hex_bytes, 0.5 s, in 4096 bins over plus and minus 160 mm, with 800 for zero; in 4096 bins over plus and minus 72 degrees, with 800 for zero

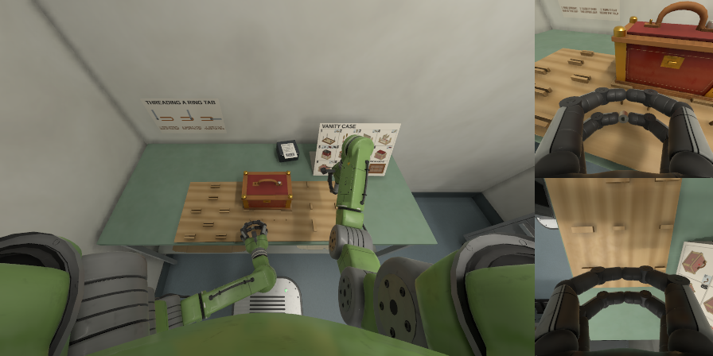R 299 686 411, 0 100 0, -1 0 100, 0, tips 19 -7 128, 18 4 127, -18 6 128, -18 -6 128. L -70 797 281, -24 38 89, 97 1 26, 0, tips 18 9 130, 18 -4 130, -18 -13 130, -18 13 130. Base. Head 0 56. Camera 874, 0 83 56, 100 0 0

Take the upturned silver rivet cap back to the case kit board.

7FB803803800800800FFF8027828558008B887D8008AF87D80074A8796928028567FD9A57FCFFF800800800800800800800800800800800800800800800800800
